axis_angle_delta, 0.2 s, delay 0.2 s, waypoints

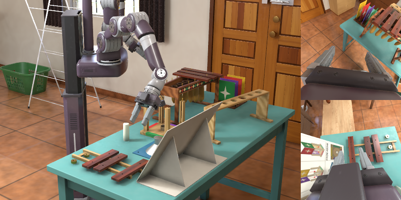R 201 -713 219, -42 -54 -73, -81 59 3, 48. L 266 296 260, 75 -9 -65, -9 -99 4, 94. Base. Camera 181 -2515 926, 4 95 -32, 100 -4 0

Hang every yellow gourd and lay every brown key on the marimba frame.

right position: -1.1 -2.4 -9.5; rotation: -0.35 -0.01 -0.94 2.6; gripper: 5.1
left position: 0.0 0.0 0.0; rotation: -0.90 -0.40 0.14 0.3
base: 0.0 0.0 0.0
